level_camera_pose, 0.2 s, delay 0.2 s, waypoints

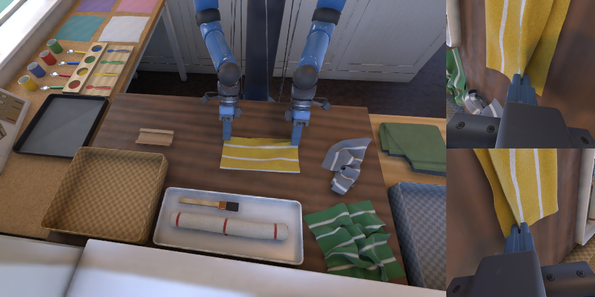R -30 692 437, -8 79 -61, -10 -62 -78, 2. L 215 692 405, -7 79 -61, 10 61 78, 2. Base. Camera 1540, -6 87 49, 100 6 0
R493673359492579439490438422002 L554673351493579439510561578002 B500500500

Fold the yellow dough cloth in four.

R493671363492578438489438422024 L554671355493579439511561578024
